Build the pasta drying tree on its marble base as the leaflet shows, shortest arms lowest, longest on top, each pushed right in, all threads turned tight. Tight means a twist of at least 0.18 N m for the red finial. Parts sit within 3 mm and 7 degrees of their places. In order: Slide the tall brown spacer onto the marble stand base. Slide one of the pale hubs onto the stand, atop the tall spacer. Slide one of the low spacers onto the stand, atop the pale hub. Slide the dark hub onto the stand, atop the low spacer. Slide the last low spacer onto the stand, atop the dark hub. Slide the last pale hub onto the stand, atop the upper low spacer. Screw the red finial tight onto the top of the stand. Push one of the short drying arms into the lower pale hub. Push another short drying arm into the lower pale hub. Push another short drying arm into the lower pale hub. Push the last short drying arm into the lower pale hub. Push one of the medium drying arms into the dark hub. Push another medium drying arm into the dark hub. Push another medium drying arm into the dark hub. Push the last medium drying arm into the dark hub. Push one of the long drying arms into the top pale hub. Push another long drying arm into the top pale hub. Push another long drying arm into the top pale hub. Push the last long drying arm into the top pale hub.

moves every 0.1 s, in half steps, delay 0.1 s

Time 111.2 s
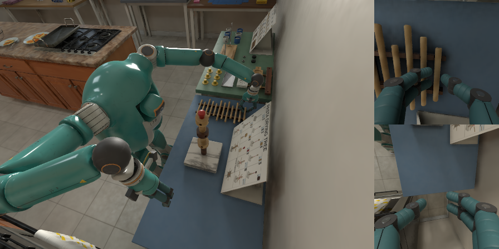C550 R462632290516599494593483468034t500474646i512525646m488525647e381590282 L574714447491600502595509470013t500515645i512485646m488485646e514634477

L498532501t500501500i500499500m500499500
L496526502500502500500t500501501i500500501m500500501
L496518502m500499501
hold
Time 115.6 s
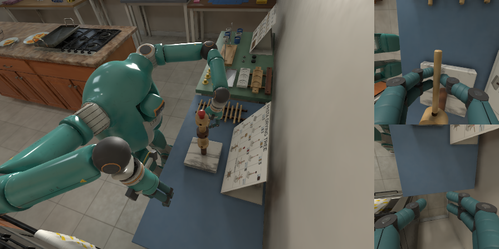C550 R462632290516598494593483468034t500474646i512525646m488525647e381590282 L508690400475597507592526472006t500512645i512489645m488489645e516620471

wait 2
L500500500
L499500498
L499500494
L499500494
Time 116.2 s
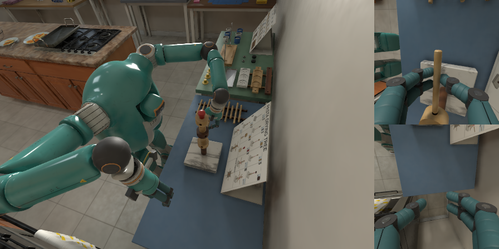C550 R462632290516598494593483468034t500474646i512525646m488525647e381590282 L508690399475597507592526472006t500512645i512489645m488489645e516620469

L499500494
L497500495
L497500495
L499500494
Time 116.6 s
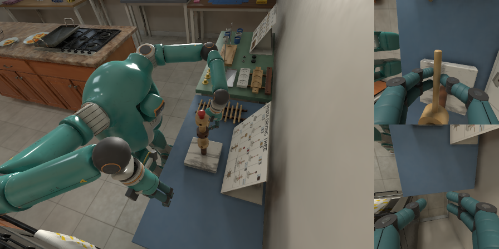C550 R462632290516598494593483468034t500474646i512525646m488525647e381590282 L508690398475597507592526472006t500512645i512489645m488489645e516620468

L501500493
L500502491498502501500
L497502490
L497502490498502501500
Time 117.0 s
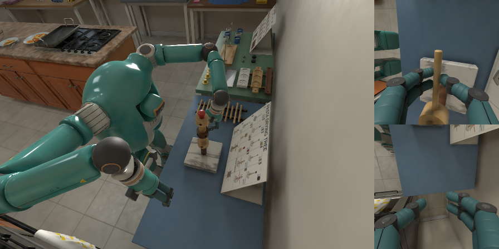C550 R462632290516598494593483468034t500474646i512525646m488525647e381590282 L508690396475597507592526472006t500512645i512489645m488489645e516620467

L499500489
L497500490
L497500490
hold
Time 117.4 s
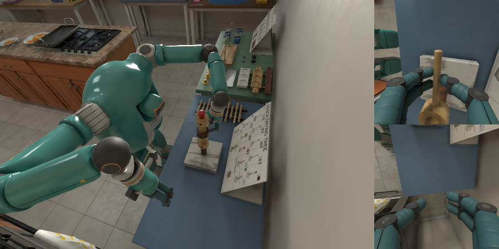C550 R462632290516598494593483468034t500474646i512525646m488525647e381590282 L507690394474596506592526470006t500512645i512489645m488489645e516621465

L500500500
hold
hold
hold
hold
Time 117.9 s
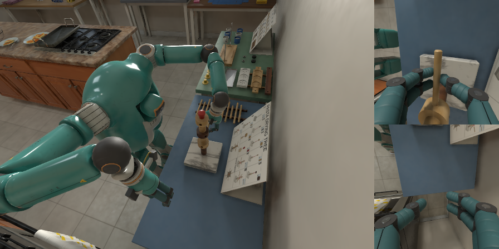C550 R462632290516598494593483468034t500474646i512525646m488525647e381590282 L507690394474596506592526471006t500512645i512489645m488489645e516621465

hold
Lt500489495
L500498500t500495498i500503499m500503499
Lt500501500i500499500m500499500
L502496499t500502500i500498500m500498500
L504488498t500503500i500497500m500497500
L504480500
